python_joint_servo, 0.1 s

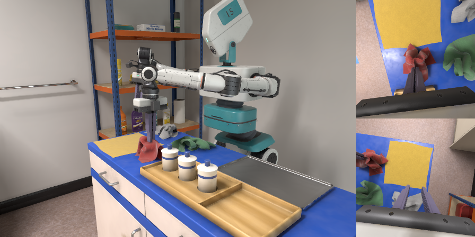R joints 109 40 -88 97 -82 97 -122, 497 -185 156, 17 0 -99, -1 -100 0, 40. L joints 96 8 -85 51 -90 97 -47, 597 80 77, 3 0 -100, -100 -1 -3, 2. Torso joints 217. Base. Camera 1114 934 404, -59 -77 -24, -79 61 -1
right.servo_j([1.908, 0.698, -1.531, 1.690, -1.426, 1.699, -2.128])
right.gripper.move(0.040)
left.servo_j([1.677, 0.146, -1.480, 0.888, -1.578, 1.697, -0.820])
left.gripper.move(0.002)
torso.move(0.217)
base.move(0.000, 0.000, 0.000)

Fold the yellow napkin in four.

left.servo_j([1.656, 0.141, -1.487, 0.871, -1.581, 1.685, -0.833])
left.gripper.move(0.000)
